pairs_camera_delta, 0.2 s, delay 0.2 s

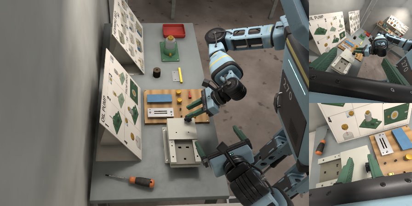R 147 34 1368, -77 42 48, 1 -75 66, 35. L 183 103 970, -21 -49 85, 92 -38 1, 110. Base. Camera 1193, 3 -66 -75

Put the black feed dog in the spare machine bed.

R: position x=+5 y=+4 z=+24 rotation rx=+0.0 ry=+2.4 rz=+4.4 | L: position x=+0 y=+0 z=-1 | base forward=+0 left=+0 turn_left=+0.0
